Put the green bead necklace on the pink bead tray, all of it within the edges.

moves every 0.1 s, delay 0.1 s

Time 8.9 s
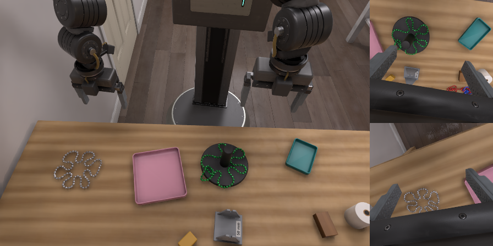C555 R440643367500600500599500484110e413557420 L551617344500600500599500484110e596541387

hold
B505500500
B517500500
B533500500
B547500500
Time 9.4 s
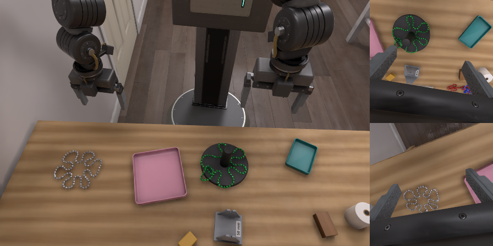C555 R439642362500600499599500484110e412557414 L550616339500600499599500484110e595541381

B554500500
B554500500
B548500500
B536500500
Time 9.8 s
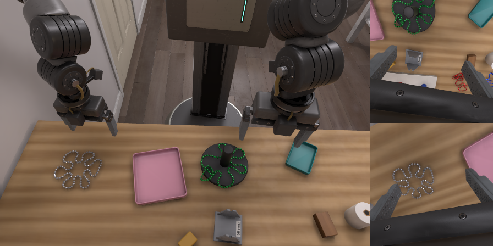C555 R435643339500600500599500484110e408557393 L546618315500600500599500484110e592541360

B519500500
hold
hold
hold
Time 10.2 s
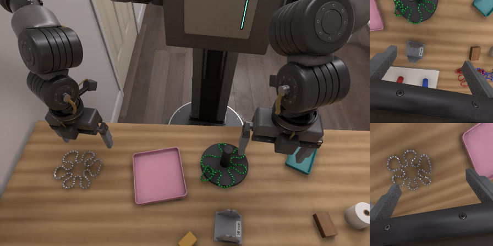C555 R435643335500600500599500484110e408557388 L545617311500600500599500484110e591541355

hold
hold
L492509502500504500460
R500499501 L484517508500508500460
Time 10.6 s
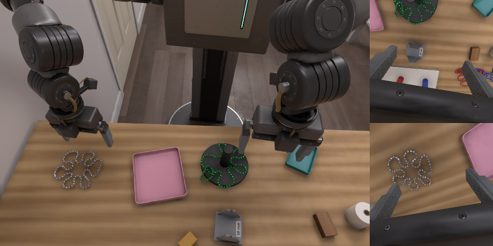C555 R435643335500600500599500484110e408557388 L545618311500600500598500483110e591541355

L473529512500514500460
L466537513500518500460
L461544514500520500460
L462544514500520500460
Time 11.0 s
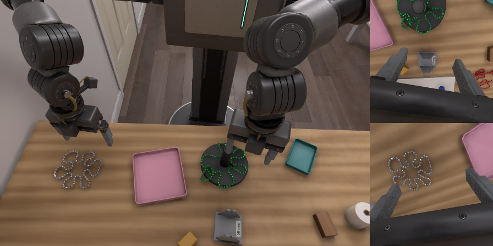C555 R435643335500600500599500484110e408557388 L532632317500600500592500461065e583548351

L464546515500520500460e471523492
L465546515500521500470e470523494
L468548513500520501500e471526494
L471549511500520501500
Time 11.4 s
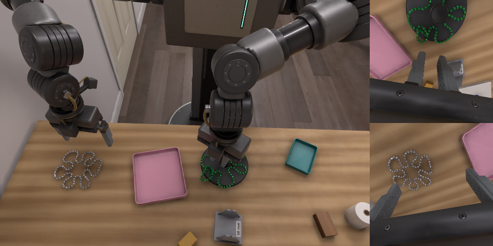C555 R435642335500600500599500484110e408557388 L518650323501600500578500437020e571558348

L481544508500516501500
L489533505500512500500
L496518502499506500500
hold
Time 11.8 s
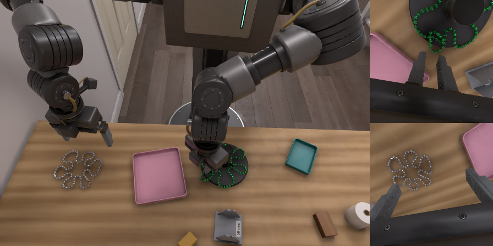C555 R435643335500600500599500484110e408557388 L513664325501600500566500425020e565567347

hold
hold
hold
L501512502
L501523504500501501500
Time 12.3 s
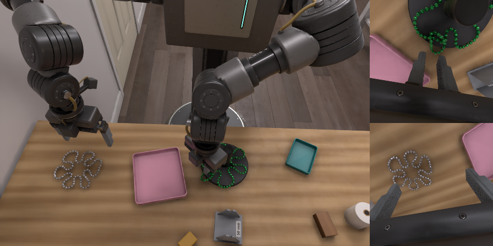C555 R435643335500600500599500484110e408557388 L513664325500600500566500425020e565567346

L501528504
L500523501
L500516501e496509499
L500511501
